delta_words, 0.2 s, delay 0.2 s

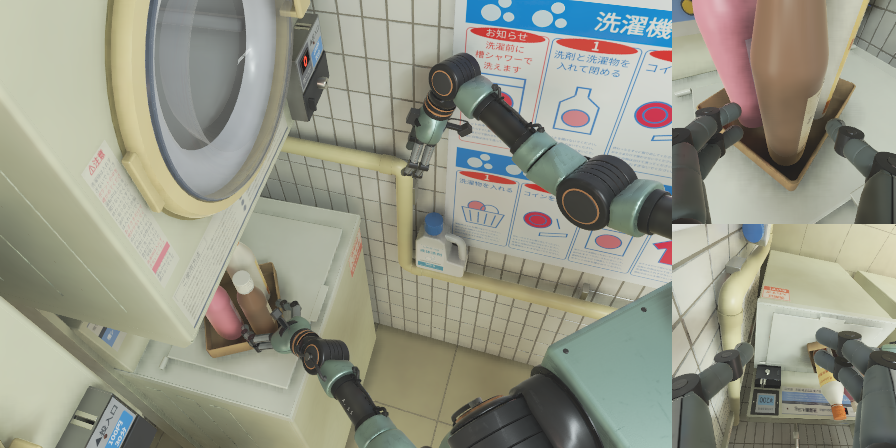R 42 990 840, -34 94 3, -7 0 -100, 56, tips 0 -37 145, 12 36 146, -12 36 146. L -302 1219 599, -65 46 61, 70 4 72, 77, tips 0 48 145, 12 -46 147, -12 -46 147. Camera 2141, -10 82 57, 99 12 0

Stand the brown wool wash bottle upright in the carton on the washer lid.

R right 1 open 1t500500500i500500500m500499500 L right 59 up 26 near 57 tipaway 0 close 1t500500500i500500500m500500500
